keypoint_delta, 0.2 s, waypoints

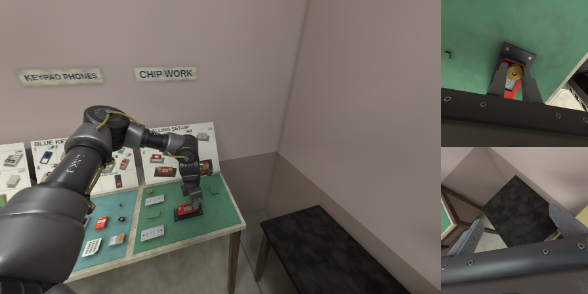R 555 316 131, 6 66 75, 96 16 -22, 110. L -113 563 477, 0 100 1, 44 0 -90, 24. Base. Camera 609, 0 50 87, 100 0 0

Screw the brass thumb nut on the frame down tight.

R500500499500500501500500501 L500500498477500502520500499 B500500500
